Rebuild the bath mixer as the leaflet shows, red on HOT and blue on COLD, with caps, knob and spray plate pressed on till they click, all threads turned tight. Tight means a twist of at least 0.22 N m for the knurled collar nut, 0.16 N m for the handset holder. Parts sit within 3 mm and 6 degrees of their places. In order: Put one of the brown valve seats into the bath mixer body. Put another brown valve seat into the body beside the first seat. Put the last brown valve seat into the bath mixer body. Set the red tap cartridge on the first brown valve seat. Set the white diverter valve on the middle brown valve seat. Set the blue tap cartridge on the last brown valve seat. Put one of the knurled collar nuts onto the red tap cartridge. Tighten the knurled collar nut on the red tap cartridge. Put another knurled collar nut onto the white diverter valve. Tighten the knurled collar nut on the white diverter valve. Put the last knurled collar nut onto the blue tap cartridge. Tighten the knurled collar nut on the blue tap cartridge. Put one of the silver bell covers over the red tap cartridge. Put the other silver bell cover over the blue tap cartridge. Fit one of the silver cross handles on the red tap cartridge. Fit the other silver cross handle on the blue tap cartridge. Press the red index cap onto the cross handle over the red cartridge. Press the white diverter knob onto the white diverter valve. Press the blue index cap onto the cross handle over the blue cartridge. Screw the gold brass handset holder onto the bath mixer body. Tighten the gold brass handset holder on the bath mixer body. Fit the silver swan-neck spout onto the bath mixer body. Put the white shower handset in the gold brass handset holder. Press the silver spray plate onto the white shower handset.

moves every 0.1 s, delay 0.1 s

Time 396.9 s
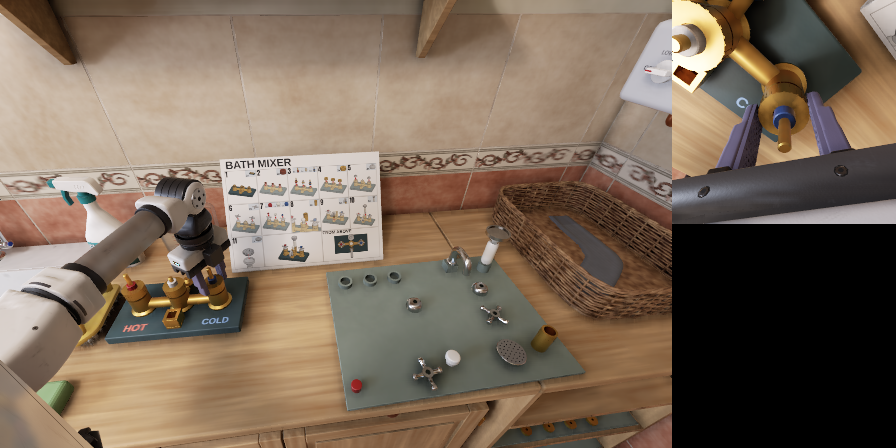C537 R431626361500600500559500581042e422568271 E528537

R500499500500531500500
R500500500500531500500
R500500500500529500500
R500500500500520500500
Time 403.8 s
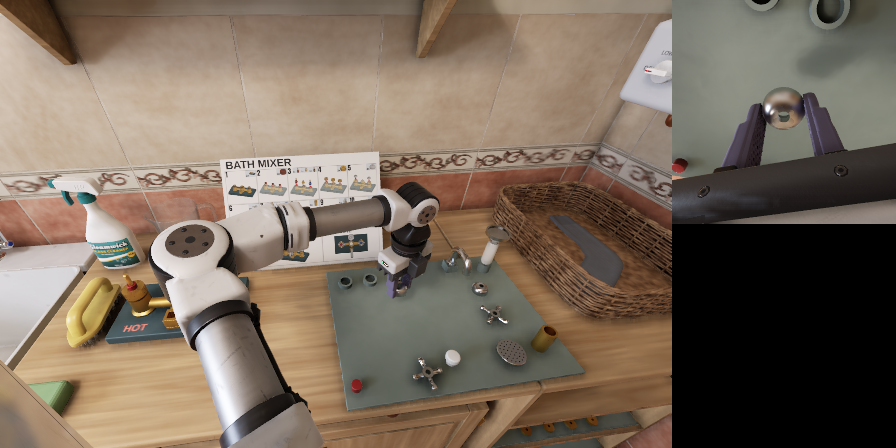C537 R530627360500600500582499557036e452563313 E528537

R444485499
R442487498499498501500
R442488498
R442489498500498501500
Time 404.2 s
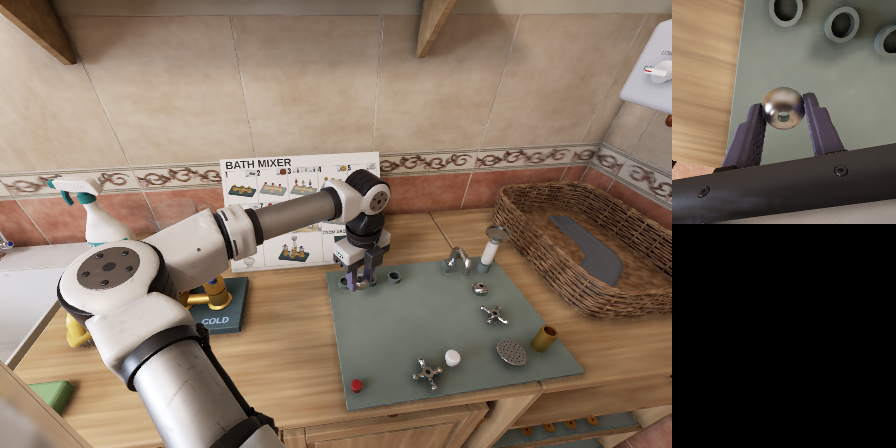C537 R507622359500600500581500559036e438561299 E528537

R443489499
R443489499500498500500
R442489499
R442489498500498500500
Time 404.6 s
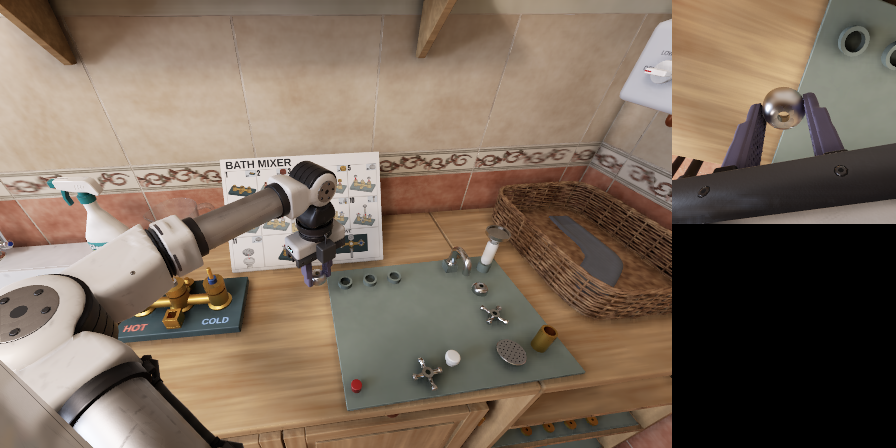C537 R481617358501600500579500561036e430561286 E528537

R442489498
R443489498500498501500
R443489498
R442489498500498501500
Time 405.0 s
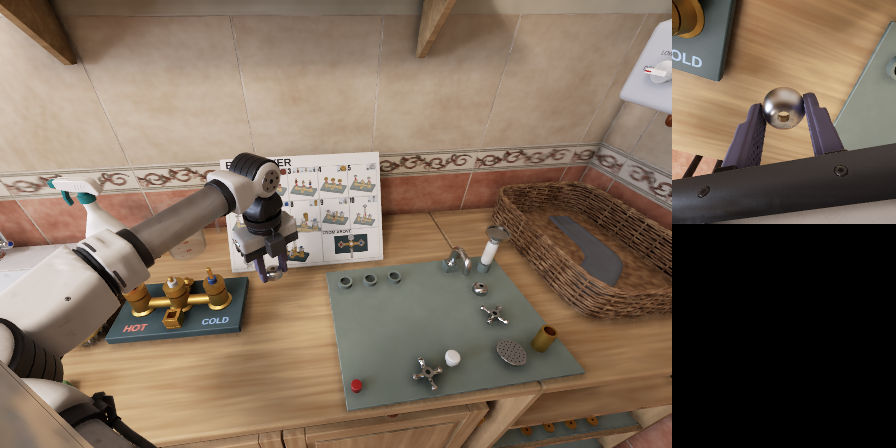C537 R461613358500600500578500563036e425560275 E528537

R442489499
R442489499500498500500
R443489498
R443489498500498500500
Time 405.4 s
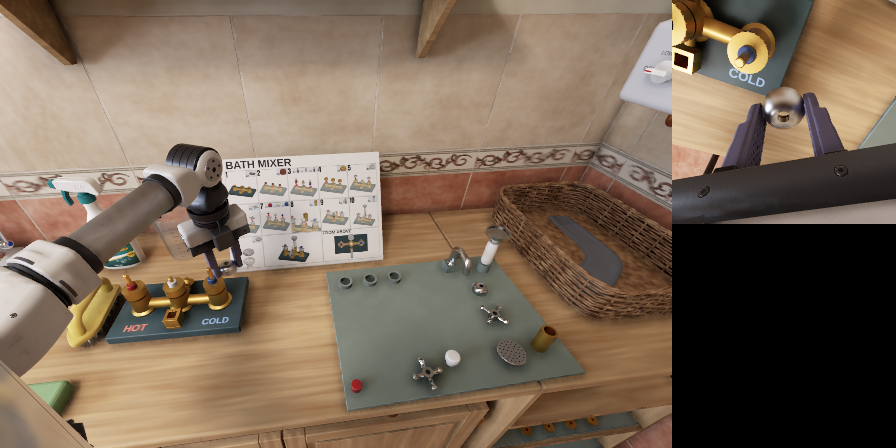C537 R438608357501600500577499564036e423560268 E528537

R443489498
R442490498500498501500
R442492498
R442494498500498501500
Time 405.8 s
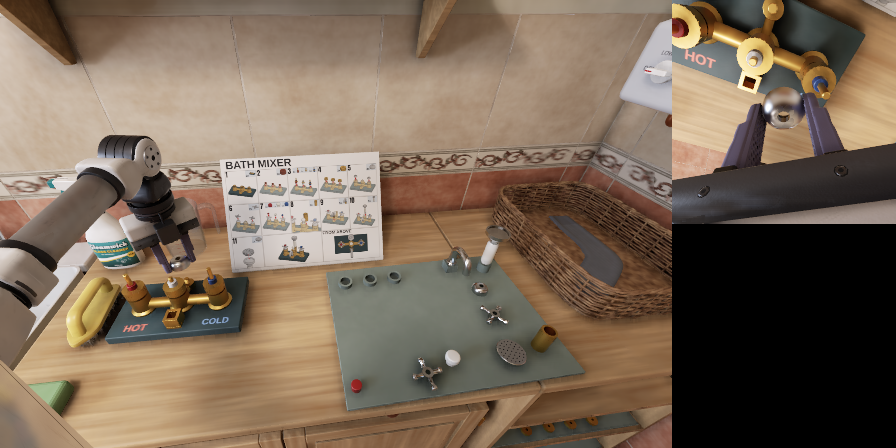C537 R412604356501600500575500566036e422560267 E528537

R443498499
R446506499500498501500
R453515499
R468521499
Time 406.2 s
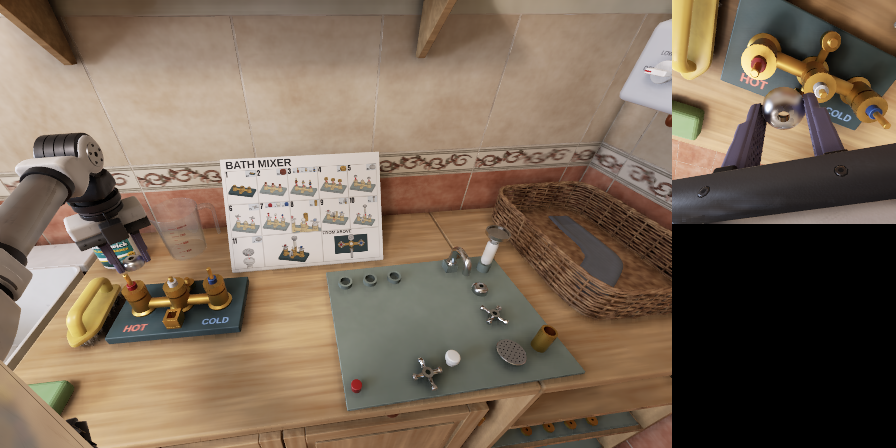C537 R393606356501600500574500568036e423562272 E528537

R484523500
R495516501
hold
hold
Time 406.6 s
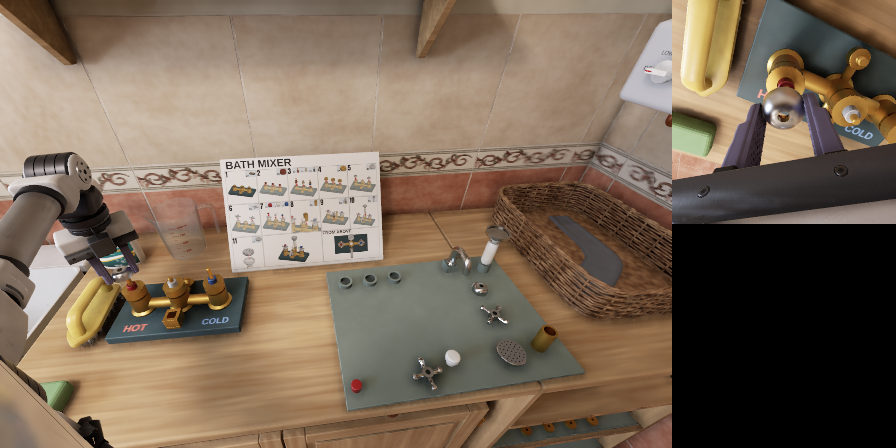C537 R389612356500600500574500568036e423565272 E528537

R501500500
hold
R500501501
R500503501
R501506502
R501506502
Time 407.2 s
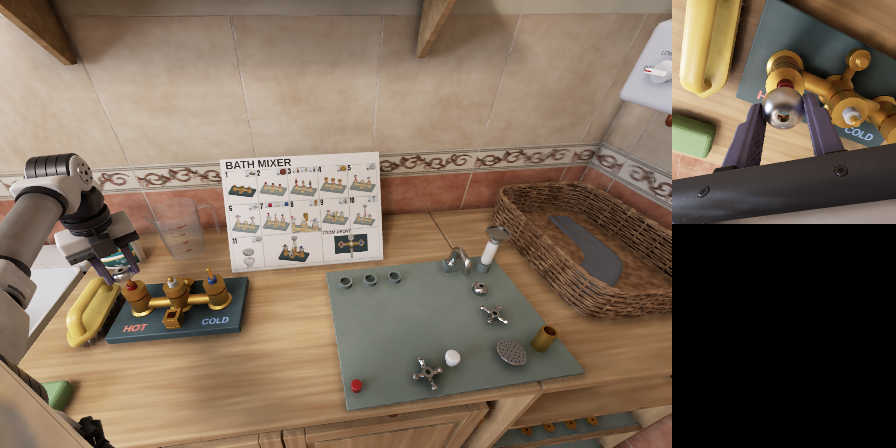C537 R389613356500600500574500568036e423565273 E528537

R500506502
R500506501
R500506500
R500506500
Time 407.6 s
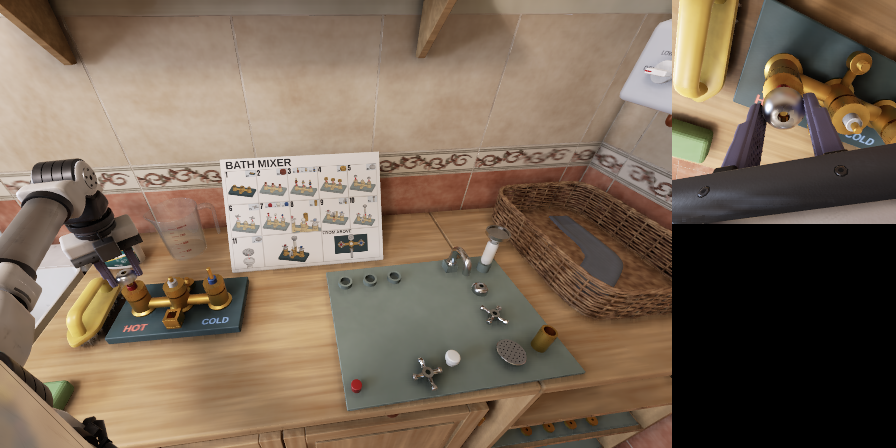C537 R389616357500600500574500567036e423567273 E528537

R500506500
R500506500
R500506500
R500506500
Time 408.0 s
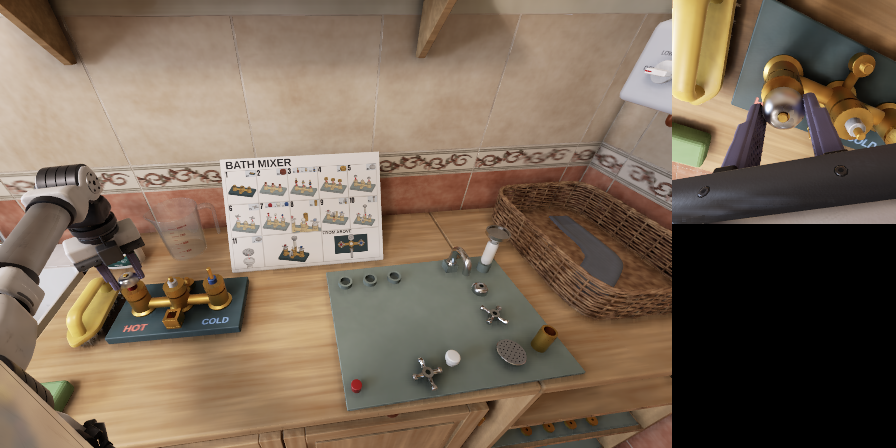C537 R389619357500600500574500567036e423568273 E528537

R500506500
R500506500
R500506500
R500506500
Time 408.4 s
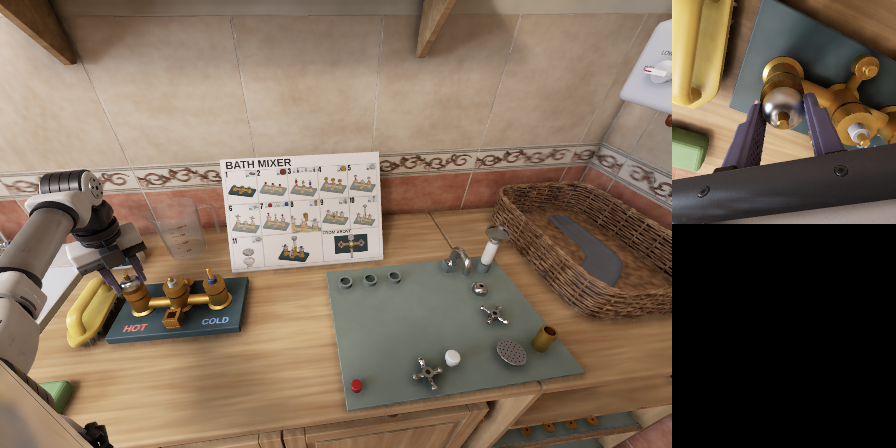C537 R389621357500600500574500568036e422569273 E528537

R500506500
hold
hold
hold
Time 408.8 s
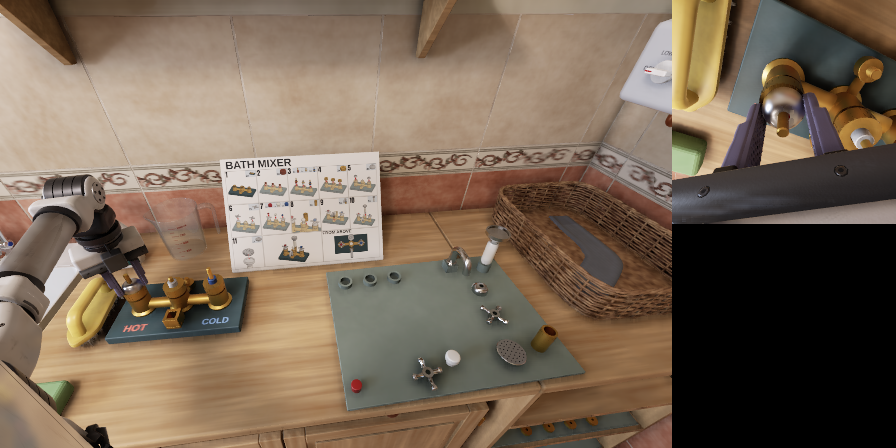C537 R389622357500600500574500568036e422570272 E528537

R500500500500500500510
hold
hold
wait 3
R501488500
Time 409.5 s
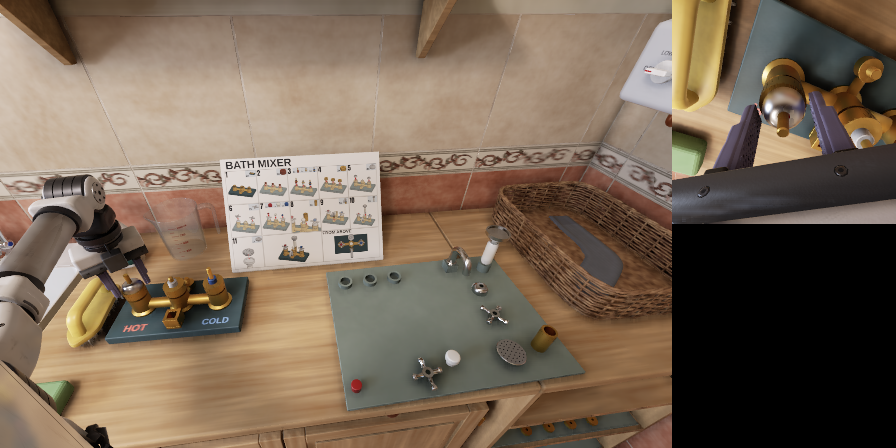C537 R389622357500600500574500568046e422570272 E528537

R505475500
R516463502
R529461503501501500508
R543465504502502501500
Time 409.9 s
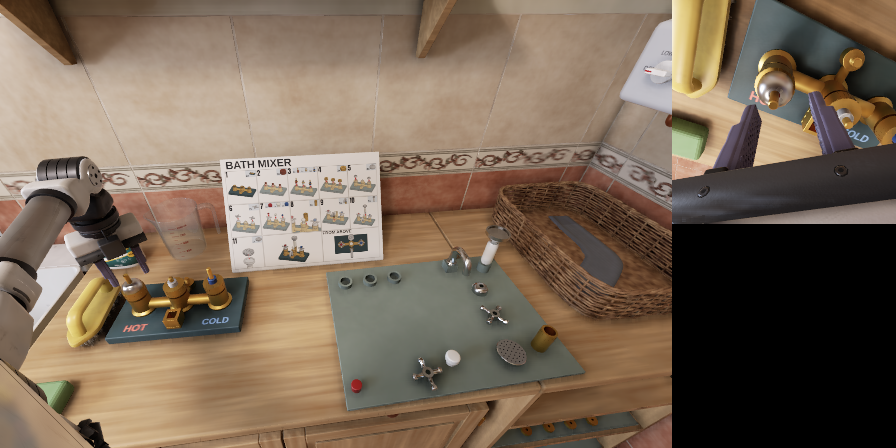C537 R395610357500600501574500567046e423563271 E528537

R551474504
R556484505502501501500
R558489506502502501500
R559494506
